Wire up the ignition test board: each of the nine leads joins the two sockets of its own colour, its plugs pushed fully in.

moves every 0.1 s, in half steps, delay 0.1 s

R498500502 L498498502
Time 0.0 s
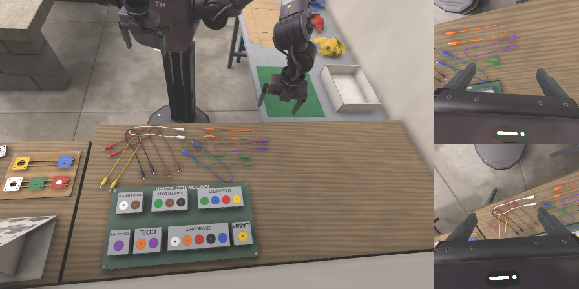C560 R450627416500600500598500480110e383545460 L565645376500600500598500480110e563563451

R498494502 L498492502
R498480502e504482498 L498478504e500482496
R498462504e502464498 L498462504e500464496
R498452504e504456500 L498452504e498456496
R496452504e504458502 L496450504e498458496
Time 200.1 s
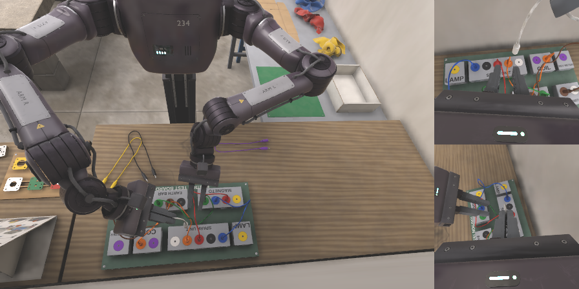C560 R486640279570571494491500400002e393585348 L499660292491570429401500512021e574596369

L498498502
R498498504
R498498504
hold
hold
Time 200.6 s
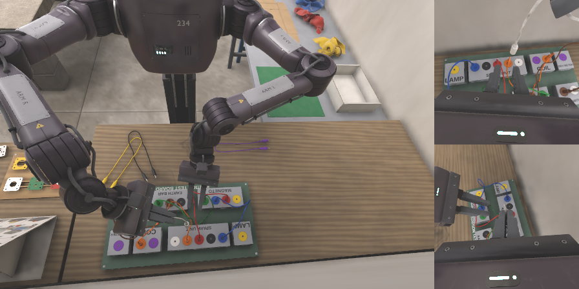C560 R486640279570571494491500400002e392585348 L498660291491570429401500512021e574596369

L490502485500500500515
L482504466
L480506456498500500500
L482504456496500500500e470502481
L488500463496500500500e475498486
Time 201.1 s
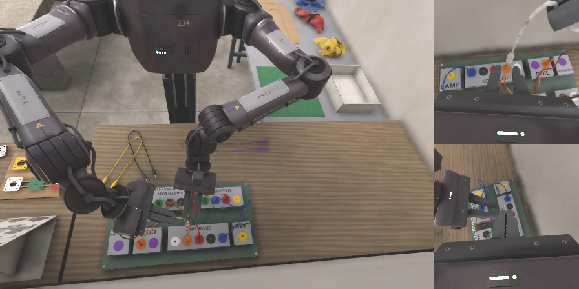C560 R486640279570571494491500400002e392585348 L495661285491570429401500512021e570597366

L493496475
L499498490
L500498500
hold
hold
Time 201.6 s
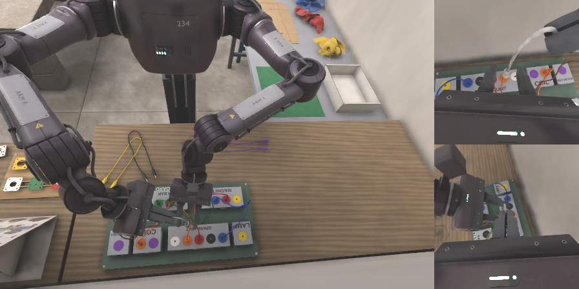C560 R486640279570571494491500400002e392585348 L494662278491569428401500512036e566597363

L500498502500500500464
hold
hold
hold
hold
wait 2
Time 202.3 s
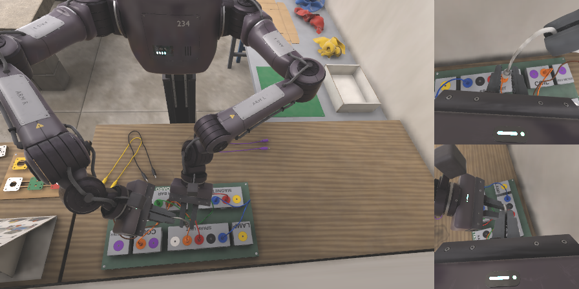C560 R486640279570571494491500400002e392585348 L494662278491569428401500512012e566597363

hold
hold
hold
R482512502 L487508491
R464530500 L474520480
R453556497 L468536477
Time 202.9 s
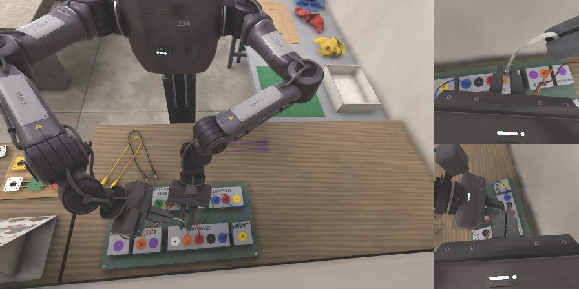C560 R483642279570571494491500400002e391585348 L492663277491569428401500512012e565597363

R451578497 L468546477502500500500
R456588498 L474552478
R462590500 L478552484502500500500
R466592499 L485550489
R470588499 L489546495500500500500
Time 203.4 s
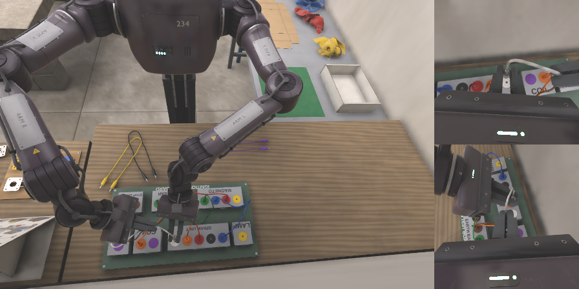C560 R471664277570571494491500400002e386594349 L484677270491570429401500512012e554604358

R478574502 L496536498
R484554502 L500522502
R492526503 L502508502
hold
R502498502
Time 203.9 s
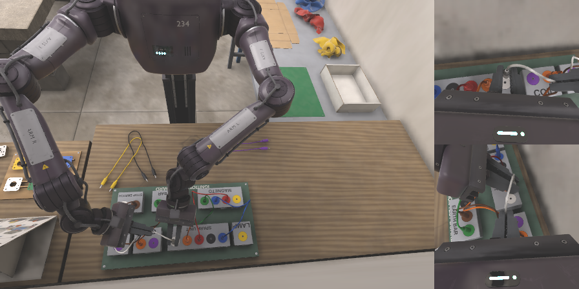C560 R466679277570571494491500400002e387602349 L483684269491570429401500512012e550608358

R502498502
hold
hold
L502498504
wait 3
R500498504500500500516 L503510510
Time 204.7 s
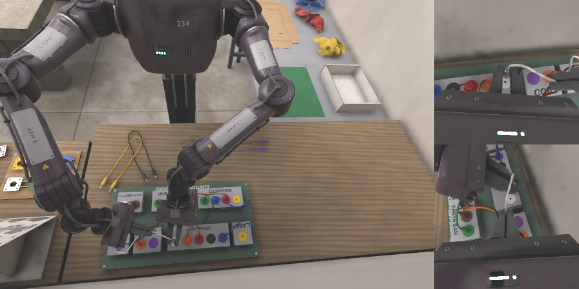C560 R466679276570571494491500400002e387602349 L483684269491570429401500512012e551608358

L504522518
L503526514
L503520506
L500516502
R498494502 L500518500
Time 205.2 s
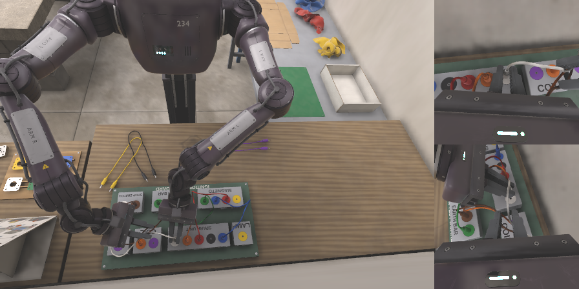C560 R466679277570571494491500400018e387602349 L484690271491570429401500512012e551610358

R480470504 L500520500
R467448507 L502520504
R475460507 L502514504
hold
hold
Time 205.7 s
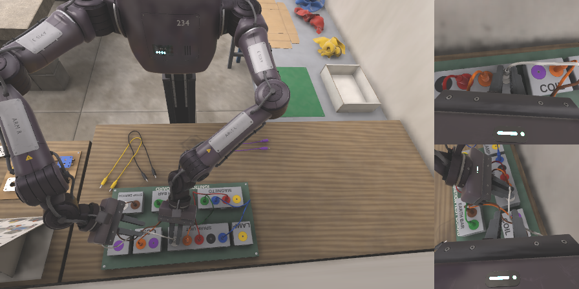C560 R461672277570571494491500400018e382598351 L483693271491569429401500512012e550612358

hold
hold
hold
hold
R487474507 L502514504
R471448513 L502520504
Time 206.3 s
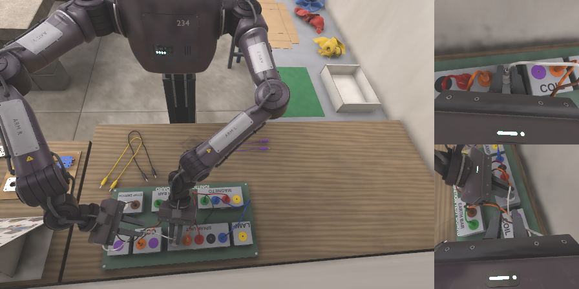C560 R461672277570571494491500400018e383598351 L483693271491570429401500512012e549612358

R446436527509508507500 L502528504
R424440544520518516500 L502530504
R411452553526528523500 L502530504
R405468558531536529500 L502528504
R403480558533544533500 L502516504
